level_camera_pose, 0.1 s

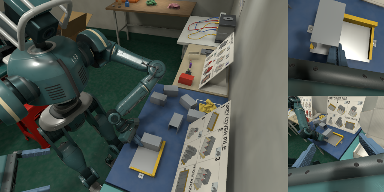R -310 491 207, 87 35 35, 38 -1 -93, 110. L -47 775 450, 58 78 -23, -36 0 -93, 2. Base. Camera 826, -3 70 72, 100 4 0
R422623302587535535538499407110 L488694362558578477464500407002 B500500500

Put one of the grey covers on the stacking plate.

L489697363558578477464500407000
